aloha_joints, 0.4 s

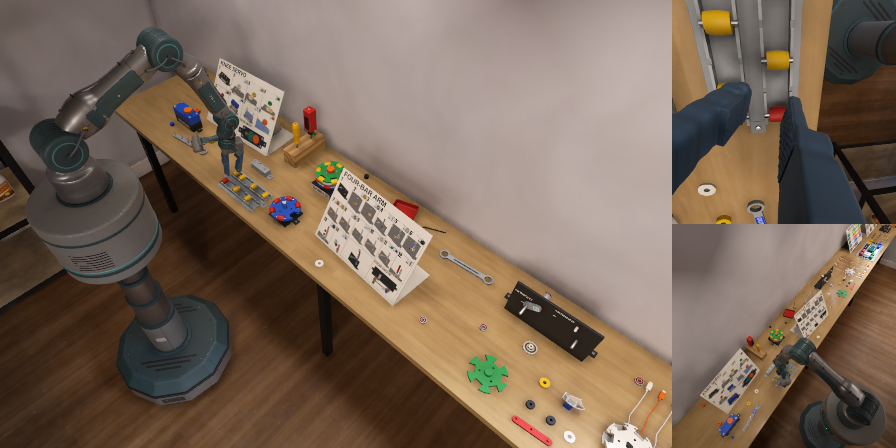R joints 57 62 99 4 28 -80, 315 -415 919, -5 15 -99, -33 93 16, 30. Torso joints 427. Base. Camera -1134 -637 2235, 64 -10 -77, -16 -99 -1
[0.987, 1.087, 1.720, 0.077, 0.487, -1.398, 0.34, 0.427, 0.000, 0.000, 0.000]

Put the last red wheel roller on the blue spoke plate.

[0.876, 1.163, 1.714, 0.014, 0.428, -1.523, 0.34, 0.426, 0.000, 0.000, 0.000]
